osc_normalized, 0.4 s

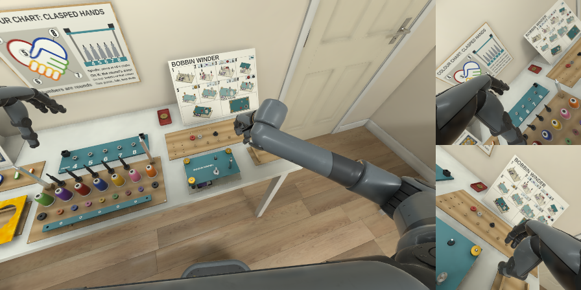R 567 -141 125, 0 0 -100, 98 22 -1, 42, tips 18 21 123, 27 79 125, 6 79 124, -13 40 66. L 480 400 324, 0 1 -100, -100 -1 0, 96, tips 17 13 122, 29 -106 123, 6 -107 125, -18 -107 121. Base. Head -5 52. Camera 125 -6 645, 61 -5 -79, -9 -100 0

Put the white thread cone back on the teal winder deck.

[0.398, -0.402, 0.005, 0.000, 0.000, 0.000, 0.04, -0.014, -0.149, 0.031, 0.005, 0.040, 0.005, 0.000, 0.039, 0.011, 0.000, -0.006, 0.019, 0.000, 0.000, 0.000, 0.000, 0.000, 0.000, -1.00, 0.000, 0.000, 0.000, 0.000, 0.000, 0.000, 0.000, 0.000, 0.000, 0.000, 0.000, 0.000, 0.000, 0.000, 0.000, 0.000, 0.000]
